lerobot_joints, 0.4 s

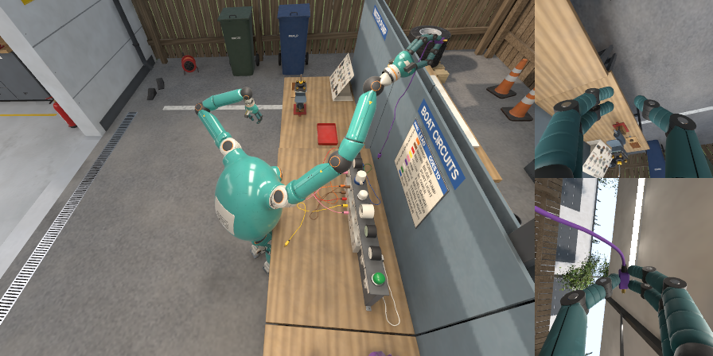R joints 151 64 -84 45 36 -39 22, 574 -414 1781, 81 -34 48, -27 51 82, 9, tips 0 -13 145, 12 14 146, -12 13 146. L joints 127 111 -83 127 111 -99 -27, 335 373 1152, 21 7 -98, -35 94 0, 28, tips 0 23 145, 12 -22 147, -12 -22 146. Torso joints 467. Base. Camera -418 -726 2197, 37 50 -78, 75 -65 -7
{"right_j1.pos": 151.1, "right_j2.pos": 64.5, "right_j3.pos": -83.6, "right_j4.pos": 45.1, "right_j5.pos": 36.4, "right_j6.pos": -39.3, "right_j7.pos": 22.5, "right_grip.pos": 7, "right_thumb_x.pos": 0.0, "right_thumb_y.pos": -13.0, "right_thumb_z.pos": 144.7, "right_index_x.pos": 11.5, "right_index_y.pos": 13.6, "right_index_z.pos": 145.9, "right_middle_x.pos": -11.5, "right_middle_y.pos": 12.5, "right_middle_z.pos": 146.5, "left_j1.pos": 126.8, "left_j2.pos": 110.9, "left_j3.pos": -82.7, "left_j4.pos": 126.5, "left_j5.pos": 110.6, "left_j6.pos": -99.1, "left_j7.pos": -26.7, "left_grip.pos": 22, "left_thumb_x.pos": 0.0, "left_thumb_y.pos": 23.0, "left_thumb_z.pos": 145.2, "left_index_x.pos": 11.5, "left_index_y.pos": -21.9, "left_index_z.pos": 146.8, "left_middle_x.pos": -11.5, "left_middle_y.pos": -21.7, "left_middle_z.pos": 146.3, "t1.pos": 466.6, "forward.pos": 0.0, "left.pos": 0.0, "turn_left.pos": 0.0}

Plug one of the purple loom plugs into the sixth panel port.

{"right_j1.pos": 151.2, "right_j2.pos": 64.6, "right_j3.pos": -83.6, "right_j4.pos": 45.3, "right_j5.pos": 36.5, "right_j6.pos": -39.4, "right_j7.pos": 22.4, "right_grip.pos": 0, "right_thumb_x.pos": 0.0, "right_thumb_y.pos": 5.5, "right_thumb_z.pos": 135.6, "right_index_x.pos": 11.5, "right_index_y.pos": -2.3, "right_index_z.pos": 139.0, "right_middle_x.pos": -11.5, "right_middle_y.pos": -3.5, "right_middle_z.pos": 139.4, "left_j1.pos": 126.8, "left_j2.pos": 111.0, "left_j3.pos": -82.7, "left_j4.pos": 126.6, "left_j5.pos": 110.6, "left_j6.pos": -99.1, "left_j7.pos": -26.7, "left_grip.pos": 22, "left_thumb_x.pos": 0.0, "left_thumb_y.pos": 23.1, "left_thumb_z.pos": 145.2, "left_index_x.pos": 11.5, "left_index_y.pos": -22.5, "left_index_z.pos": 146.3, "left_middle_x.pos": -11.5, "left_middle_y.pos": -21.5, "left_middle_z.pos": 146.4, "t1.pos": 466.7, "forward.pos": -9.5, "left.pos": -6.1, "turn_left.pos": -8.6}
